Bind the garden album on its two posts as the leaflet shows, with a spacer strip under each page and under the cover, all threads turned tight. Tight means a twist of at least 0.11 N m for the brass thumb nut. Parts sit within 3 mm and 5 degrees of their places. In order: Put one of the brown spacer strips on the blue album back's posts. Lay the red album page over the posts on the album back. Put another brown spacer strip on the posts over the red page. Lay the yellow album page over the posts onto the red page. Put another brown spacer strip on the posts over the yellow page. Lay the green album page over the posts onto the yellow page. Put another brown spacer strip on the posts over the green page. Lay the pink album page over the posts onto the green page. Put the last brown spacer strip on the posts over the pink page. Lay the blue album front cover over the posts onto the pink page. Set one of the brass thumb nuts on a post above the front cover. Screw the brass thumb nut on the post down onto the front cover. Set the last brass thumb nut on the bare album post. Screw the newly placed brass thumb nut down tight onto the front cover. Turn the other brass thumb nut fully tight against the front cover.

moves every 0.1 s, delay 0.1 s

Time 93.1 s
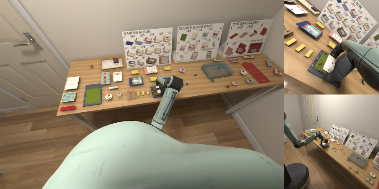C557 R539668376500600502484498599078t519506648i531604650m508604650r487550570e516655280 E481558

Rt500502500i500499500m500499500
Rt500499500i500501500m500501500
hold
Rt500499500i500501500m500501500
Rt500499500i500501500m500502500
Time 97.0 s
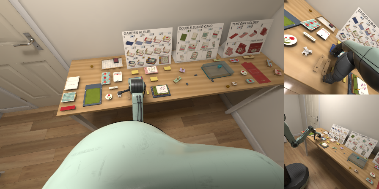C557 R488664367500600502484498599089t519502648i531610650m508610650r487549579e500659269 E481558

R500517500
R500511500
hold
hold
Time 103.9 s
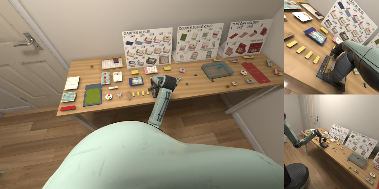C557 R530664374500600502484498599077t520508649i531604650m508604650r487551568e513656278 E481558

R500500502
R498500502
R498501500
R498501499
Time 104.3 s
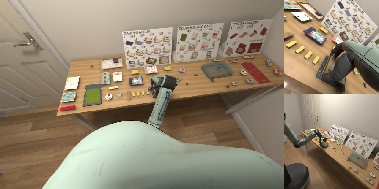C557 R530664374500600502484498599078t520507649i531604650m508604650r487551568e513656279 E481558

R499500499
R501501498
R502503499
R501504500
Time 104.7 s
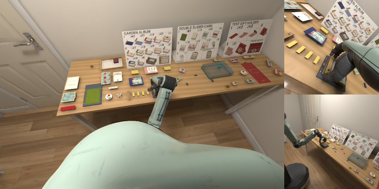C557 R530664374500600502484498599077t520507649i531604650m508604650r487551568e512656278 E481558

R500504501
R500503501
hold
Rt500507500i500497500m500498500r500501500
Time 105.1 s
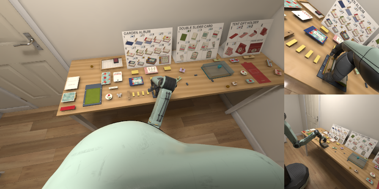C557 R530666374500600502484498599077t520507649i531604650m508604650r487551568e512656277 E481558

Rt500502500i500499500m500499500
Rt500499500i500501500m500501500r500499500
Rr500499500
Rt500499500i500501500m500501500
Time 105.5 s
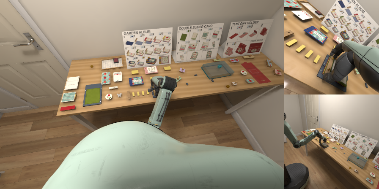C557 R530666374500600502484498599079t520506648i531605650m508604650r487551568e512656277 E481558

Rt500499500i500501500m500501500
Rt500497500i500503500m500503500
Rt500496500i500505500m500505500r500499503
Rt500497500r500499506
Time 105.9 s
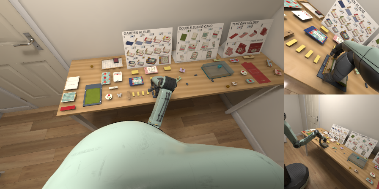C557 R530666374500600502484498599084t519504649i531607650m508607650r487550568e512656277 E481558

Rr500498509
Rr500499507
Rr500499505
Rr500500503
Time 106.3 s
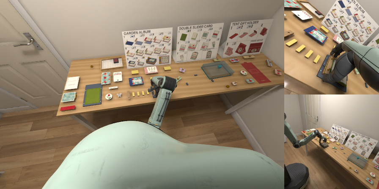C557 R530666374500600502484498599089t519502648i531610650m508610650r487548577e512656277 E481558

hold
hold
R499493500
R499485501
R499479507
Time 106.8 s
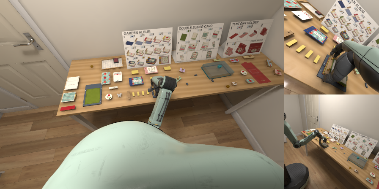C557 R530665374500600502484498599089t519502648i531610650m508610650r487548579e512656278 E481558

R498478516
R496485530
R495495544
R494499551
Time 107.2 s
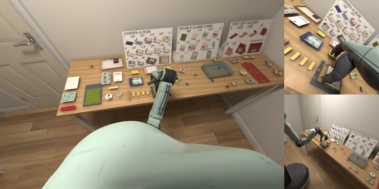C557 R529657382500600502484498599090t519502648i531610650m508610650r487548579e515652288 E481558

R493500552
R493499553
R493499553
R493500552
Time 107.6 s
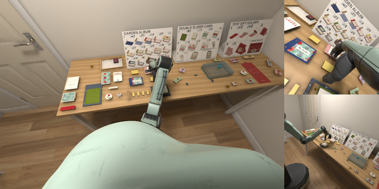C557 R526656405500600501483499599090t519502648i531610650m508610650r487548579e516643304 E481558

R493501549
R495502541
R496504532
R498506520
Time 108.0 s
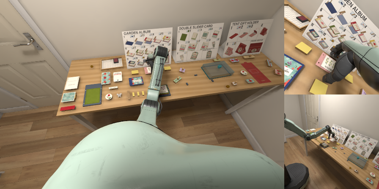C557 R523657426500600501483499599090t519502648i531610650m508610650r487548579e516632318 E481558

R499507510
R500506503
hold
hold
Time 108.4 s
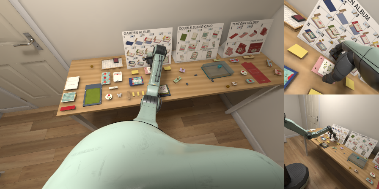C557 R523659432500600502484498599090t519502648i531610650m508610650r487548579e516628322 E481558

hold
hold
R500506499
R500513498
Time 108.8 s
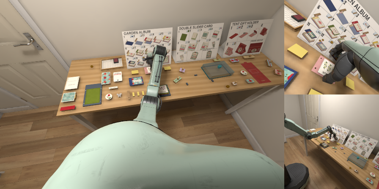C557 R523659432500600502484498599090t519502648i531610650m508610650r487548579e516629321 E481558

R500519498
R500520498500500501500
R500516499
R500510499
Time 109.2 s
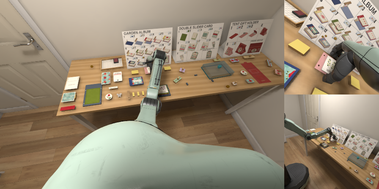C557 R523668431499600502484498599090t519502648i531610650m508610650r487548579e516631319 E481558

R500504500
hold
hold
Rt500503500i500497500m500498500
Rt500506500i500494500m500495500
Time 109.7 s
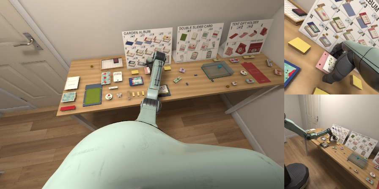C557 R523669431499600502484498599089t519502648i531610650m508610650r487548579e515632319 E481558

Rt500509500i500491500m500492500
Rt500506500i500494500m500495500
Rt500501500i500499500m501500500
Rt500505500i499498500m500499499
Rt500507500i499497500m500498499r500500497
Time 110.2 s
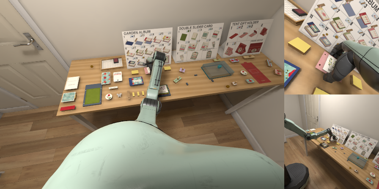C557 R523669431499600502484498599080t519506648i531605650m508605650r487548579e515632319 E481558

Rm500497500r500500496
Rt501507500i500495500m500496500
Rr500500497
Rr500500497
